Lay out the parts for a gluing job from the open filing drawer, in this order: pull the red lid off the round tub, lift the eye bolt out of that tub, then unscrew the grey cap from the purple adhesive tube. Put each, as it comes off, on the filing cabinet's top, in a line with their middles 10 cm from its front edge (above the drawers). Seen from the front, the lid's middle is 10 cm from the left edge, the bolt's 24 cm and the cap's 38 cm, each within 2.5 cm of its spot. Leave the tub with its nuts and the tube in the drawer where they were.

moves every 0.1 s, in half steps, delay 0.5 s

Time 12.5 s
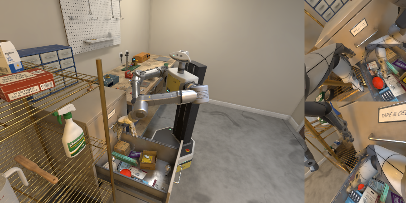C529 R470682444511566426401515498104t509490633i525612635m506613635r489613631e481615562 L468661435500600498592500462104t509510633i525388635m506387635r489387631e574590441

R484498443 L498506471
R487498447498500501500 L499502491
R490496471
R497494492
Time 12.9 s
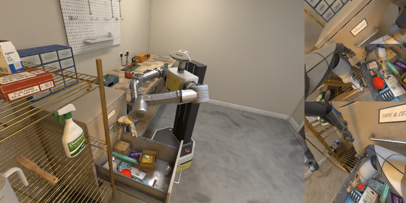C529 R470682443511566426401515498104t509490633i525612635m506613635r489613631e477623564 L468661434500600498592500462104t509510633i525388635m506387635r489387631e574589441

hold
hold
R502498503
hold
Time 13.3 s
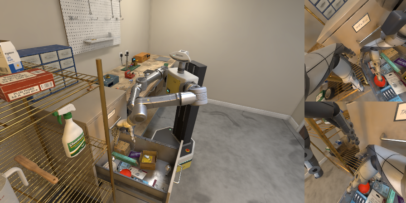C529 R467683432512566426401515498104t509490633i525612635m506613635r489613631e487629557 L467663429500600499592500462104t509510633i525388635m506387635r489387631e572592440

R503496505
R504494507
hold
hold
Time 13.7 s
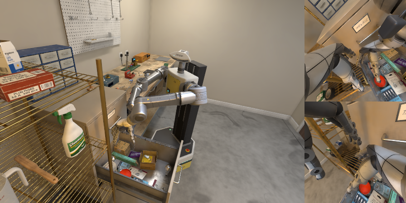C529 R467682431511566426401514498104t509490633i525612635m506613635r489613631e489629555 L467662429500600498592500462104t509510633i525388635m506387635r489387631e572592440

R502498506
hold
hold
hold
